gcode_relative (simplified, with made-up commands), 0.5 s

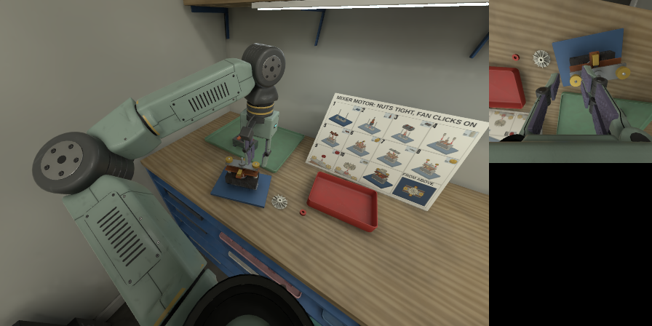R 615 -14 1031, 0 -1 -100, 41 91 -1, 36. Base. Head 3 42. Camera 239 4 1350, 74 4 -67, 5 -100 0

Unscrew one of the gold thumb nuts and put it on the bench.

G91 G1 X35.6 Y76.5 Z2.6
